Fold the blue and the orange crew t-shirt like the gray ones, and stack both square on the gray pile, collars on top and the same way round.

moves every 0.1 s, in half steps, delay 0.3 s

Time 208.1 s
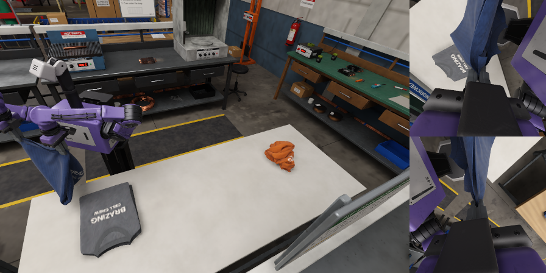C543 R292678414500600500485500401005e221654447 L346686405500600501515499599008e426641429

R501498503 B512501576
B512501571
B511501566
B510501561
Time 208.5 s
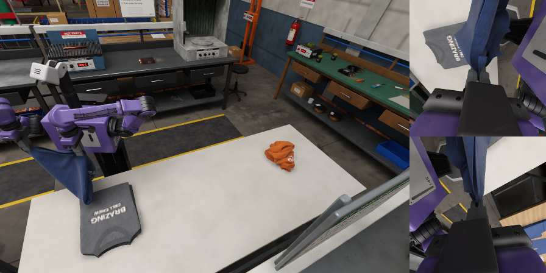C543 R311678401500600500509501400005e234654416 L365686405500600501491499600008e437641447

B509500555
B509500548
B508500541
R497500501 L498500499 B506500535
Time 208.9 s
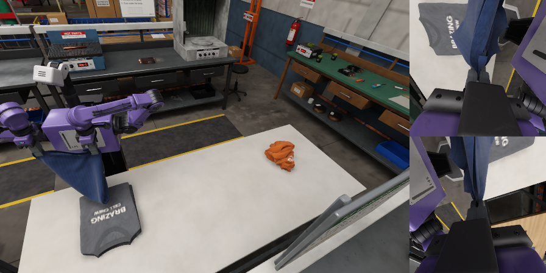C543 R328678394500600500528500404005e249654394 L380686408500600500472499596008e443641463

B504500527
B503500520
L497498501 B502500512
hold
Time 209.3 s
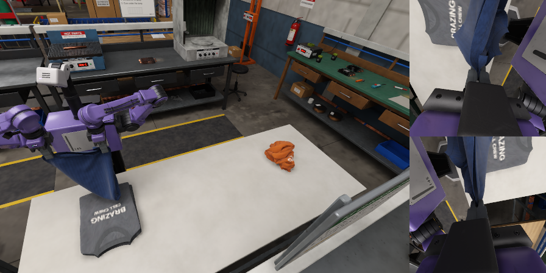C543 R339678391500600500540500408005e262654381 L389686412499600500460499592008e445641474

R498500499
hold
hold
hold
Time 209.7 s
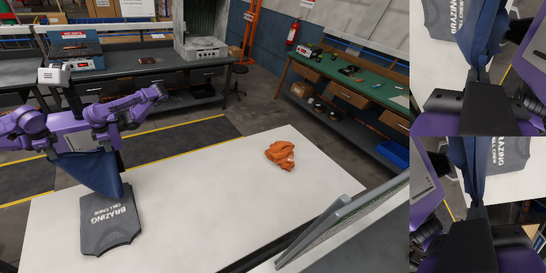C543 R343678391500600500544500410005e266654378 L392686413500600500456500590008e445641478

hold
hold
hold
hold
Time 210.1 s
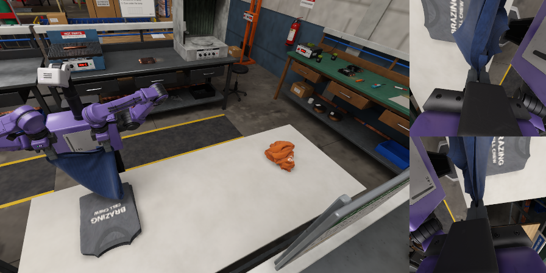C543 R343678391500600500543500410005e266654378 L392686413500600500457500590008e445641477

hold
hold
hold
hold
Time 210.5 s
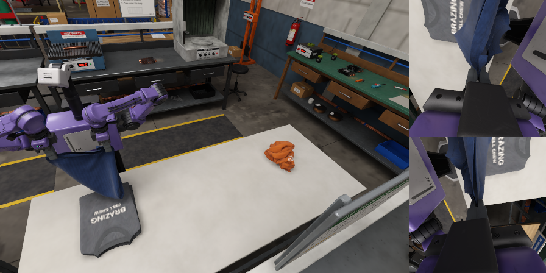C543 R343678391500600500543500410005e265654378 L392686413500600500457500590008e445641477

hold
hold
hold
hold
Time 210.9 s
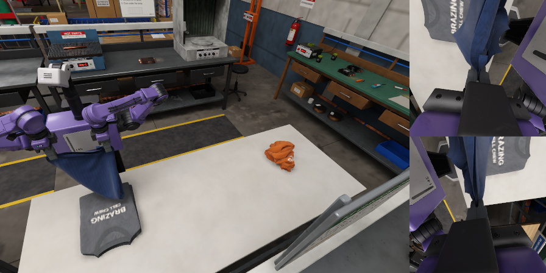C543 R343678391500600500543500410005e265654378 L392686413500600500457500590008e445641477

hold
hold
hold
hold
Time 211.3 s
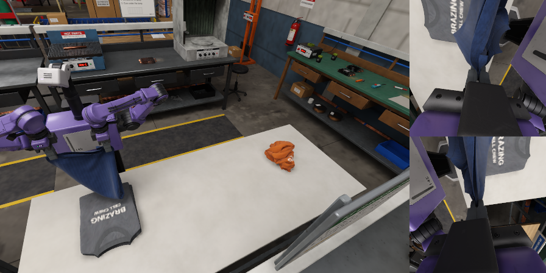C543 R343678391500600500543500410005e265654378 L392686413500600500457500590008e445641477

hold
hold
hold
hold
B497500501
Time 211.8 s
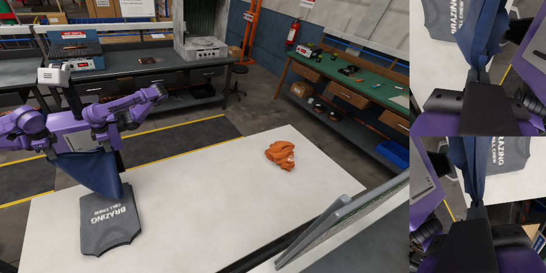C543 R343678391500600500543500410005e266654378 L392686413500600500457500590008e445641477

B489500500
B476500500
B463500498
B452500498
B444500497
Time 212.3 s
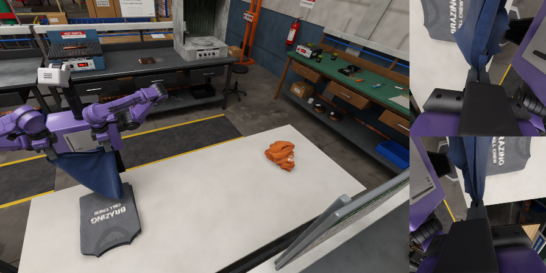C543 R342679392499600501544501410005e264654381 L391687415499600501456499590008e443641482

B438500498
B434501498
B433501498
B435500500
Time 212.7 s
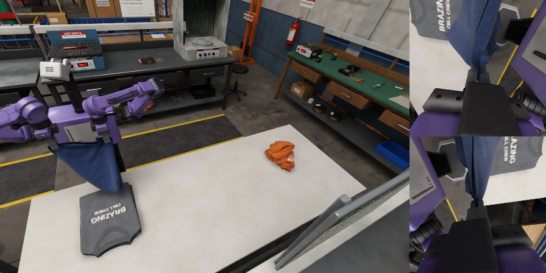C543 R335678409500600500544500410005e258654396 L384686432500600500456499590008e437641496

B440500502
B446500500
B456500499
B467500500
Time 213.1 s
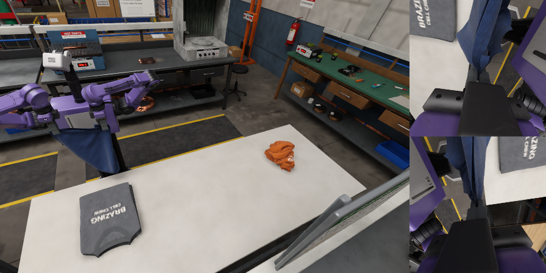C543 R323678434500600500543500410005e246654421 L372686457500600500457500590008e426641520

B479500500
hold
hold
hold
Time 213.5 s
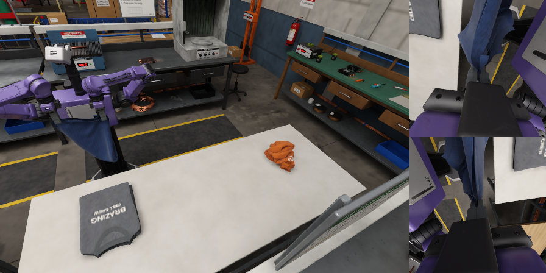C543 R315678453500600500543500410005e238654439 L364686475500600500457500590008e418641538

hold
hold
hold
hold
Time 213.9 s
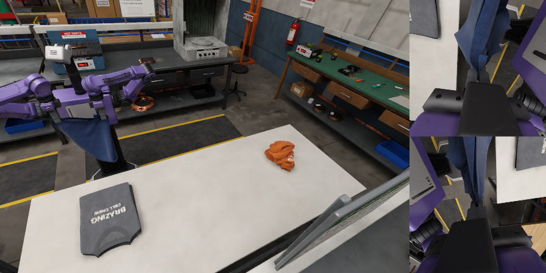C543 R314678453500600500543500410005e237654441 L363686475500600500457499590008e417641540

hold
hold
hold
hold
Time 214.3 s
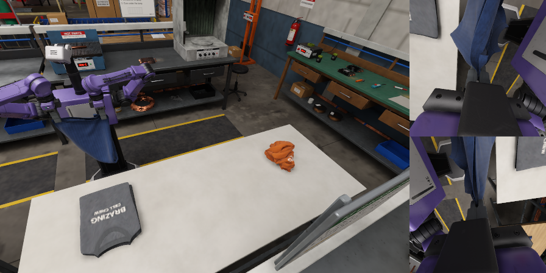C543 R314678454500600500543500410005e237654441 L363686476500600500457500590008e417641540

hold
hold
hold
hold
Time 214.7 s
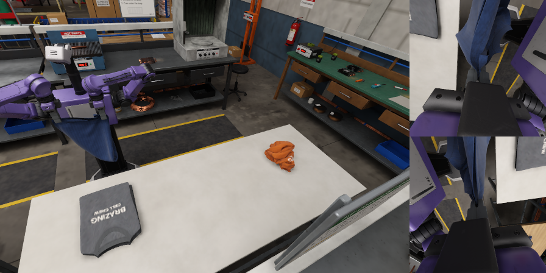C543 R314678454500600500543500410005e237654441 L363686476500600500457499590008e417641540

hold
hold
hold
hold
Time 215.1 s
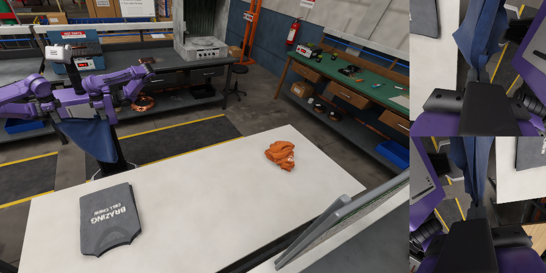C543 R314678454500600500543500410005e237654441 L363686476500600500457499590008e417641540

hold
hold
hold
hold
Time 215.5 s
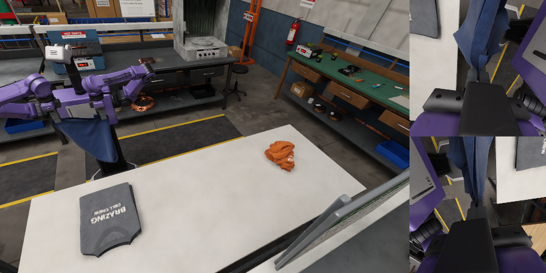C543 R314678454500600500543500410005e237654441 L363686476500600500457500590008e417641540

hold
hold
hold
hold
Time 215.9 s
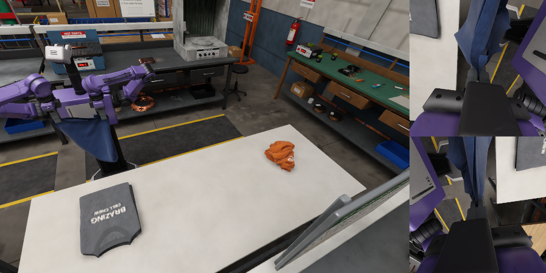C543 R314678454500600500543500410005e237654441 L363686476500600500457500590008e417641540

hold
hold
hold
hold
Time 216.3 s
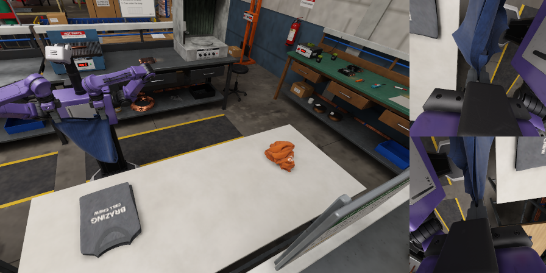C543 R314678454500600500543500410005e237654441 L363686476500600500457500590008e417641540

hold
hold
R502514501503500502500 L502514501503500502500e510512487
R503532499510500503500 L502530501510500503500e522524476
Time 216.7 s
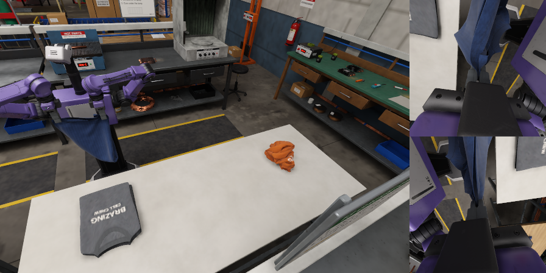C543 R314678454500600500543500410005e237654441 L363686476500600500457500590008e417641540

R505558499516500508500 L505556503516500508500
R509578496524500510500 L508576502523500512500
R511592497528500512500 L508588502527500514500
R510598499529500513500e518556462 L508594502529500513500
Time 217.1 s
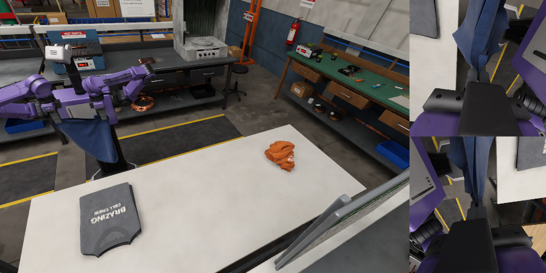C543 R314680454499600502543502410005e237654440 L363688476499600502457498590008e418642539

R510598499529500513500e520560463 L507596504529500513500
R510598499529502513500e522562464 L507596504529502513500
R510600499529502513500e523564467 L509596505529502513500
R510598499528500515500e522560471 L509594505529502513500
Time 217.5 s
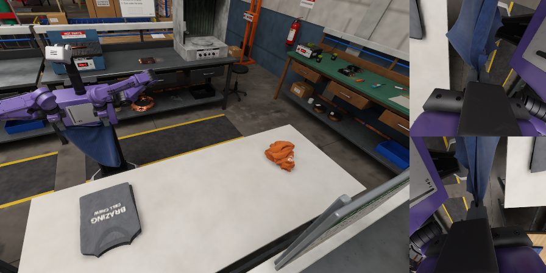C543 R316693453493599515542516411005e239661435 L365700476493599515458484589008e422647533

R509584501525500513500e522556476 L507582504525500513500
R507566500520500510500 L505566503520500510500
R504542500 L503542502
R502522501508500502500 L501522503
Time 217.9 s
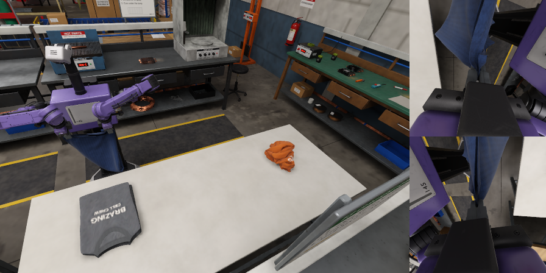C543 R317708453486594530540533414005e242671430 L366715477486594530460467586008e425653526

hold
hold
hold
hold
